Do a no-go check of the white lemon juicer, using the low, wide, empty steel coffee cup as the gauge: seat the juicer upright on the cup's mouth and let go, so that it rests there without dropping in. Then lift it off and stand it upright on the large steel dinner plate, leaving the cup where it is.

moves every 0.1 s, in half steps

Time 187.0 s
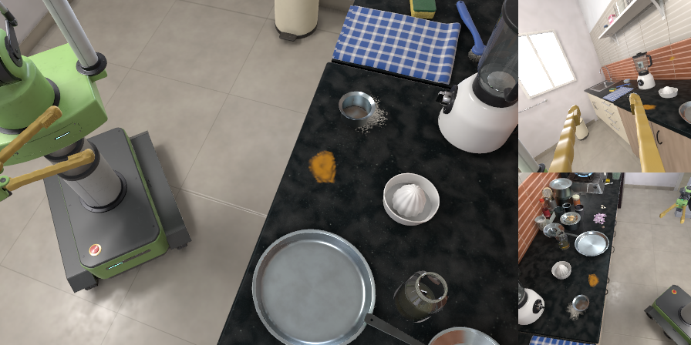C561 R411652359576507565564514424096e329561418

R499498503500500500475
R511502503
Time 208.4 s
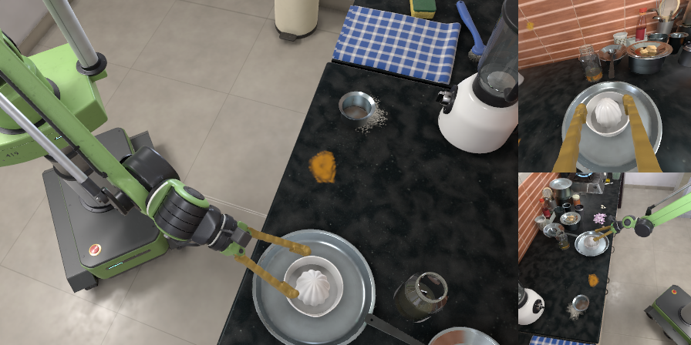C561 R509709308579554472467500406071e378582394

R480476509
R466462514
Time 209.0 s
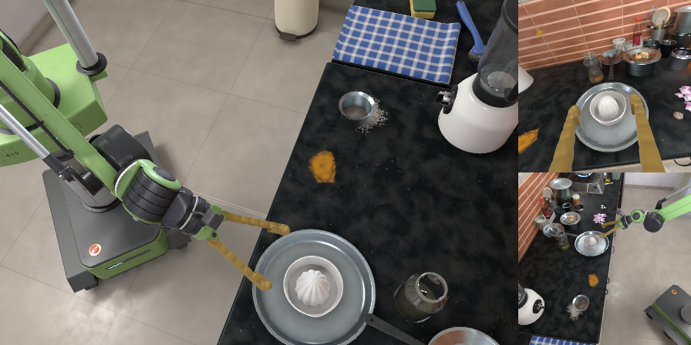C561 R497696312579555472467500406096e366574402

R474470512
R488486507
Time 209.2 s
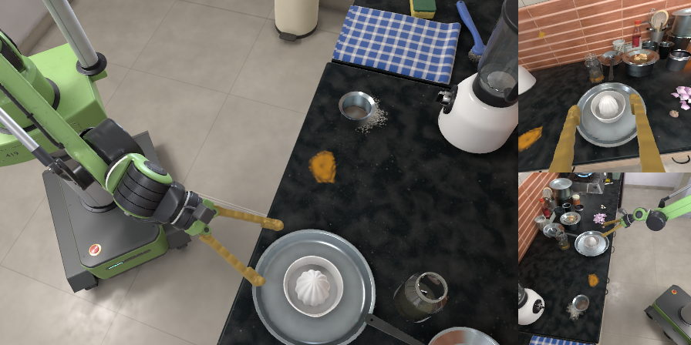C561 R495694313579554472467500406096e363572404

R496494502
hold
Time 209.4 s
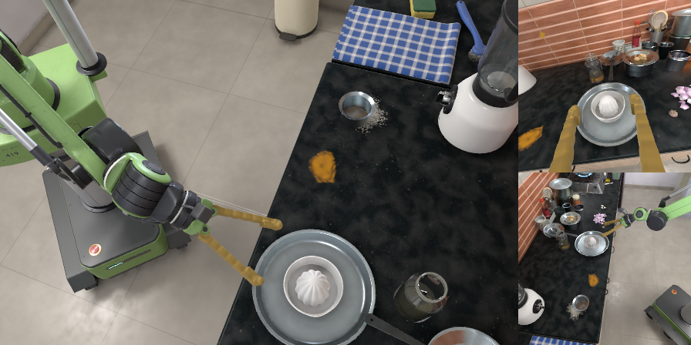C561 R495694313579554472467500406096e362571405

hold
hold
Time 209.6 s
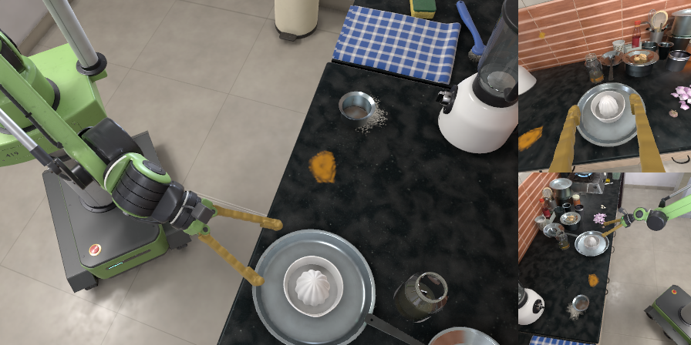C561 R495694313579554472467500406096e362571405

hold
hold
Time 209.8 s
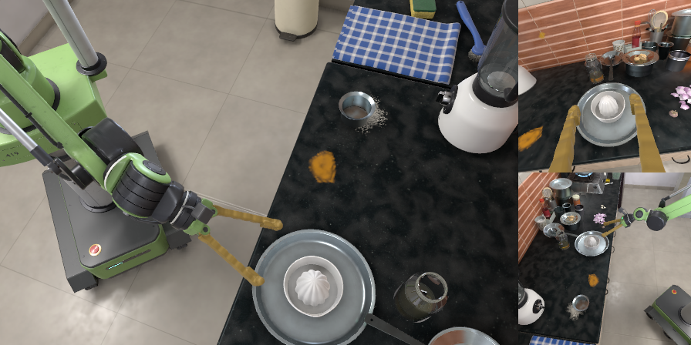C561 R495694313579554472467500406096e362571405

hold
hold
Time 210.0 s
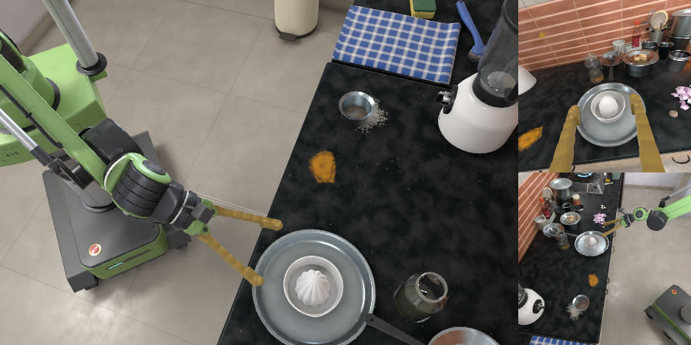C561 R495694313579554472467500406096e362571405

hold
hold
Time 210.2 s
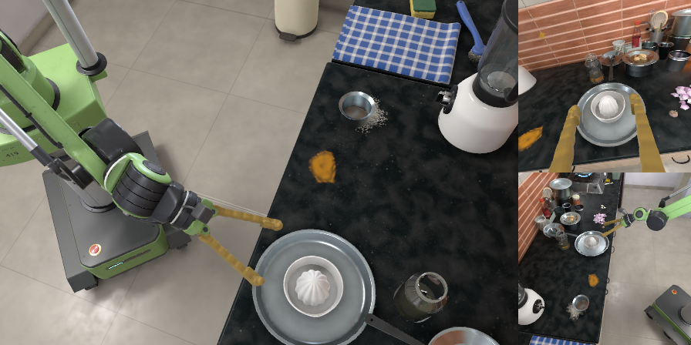C561 R495694313579554472467500406096e362571405

done
